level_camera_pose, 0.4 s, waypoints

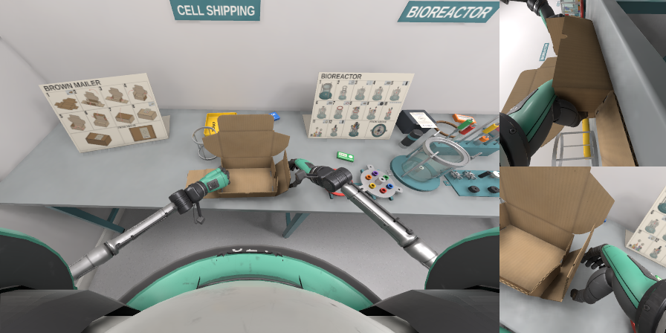R 162 587 351, -34 94 5, -8 -8 99, 61, tips 15 9 124, 22 85 126, 4 84 125, -12 85 121, -27 87 109. L -112 605 375, 2 58 82, -96 24 -14, 0, tips 11 -38 124, 17 -49 125, 6 -45 62, -10 -43 56, -22 -41 51. Base. Head 0 54. Camera 639, 0 82 57, 100 0 0
R540647338466594505492492599061t500500500i500500500m500500500r500500500l500500500 L472651344502558582404524486000t500500500i500500500m500500500r500500500l500500500 B500500500 E500500

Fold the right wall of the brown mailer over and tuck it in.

R533643337477595523498476597060i500499499 L471653344501558582404523485000t509466483i507531481r500501500
